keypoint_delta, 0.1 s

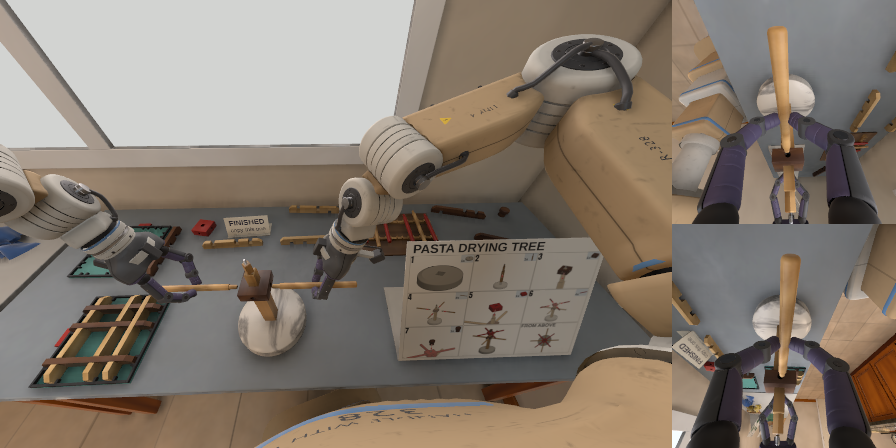R -40 419 236, -37 93 -1, 4 0 -100, 6, tips 0 -11 145, 0 12 145. L -294 419 229, 36 93 1, -2 0 100, 6, tips 0 12 145, 0 -11 146. Base. Camera 614, 0 72 70, 100 0 0

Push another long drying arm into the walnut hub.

R498499502500500494500501507t500517492i500474486 L505498502501501492500501505t500483492i500526486 B500500500
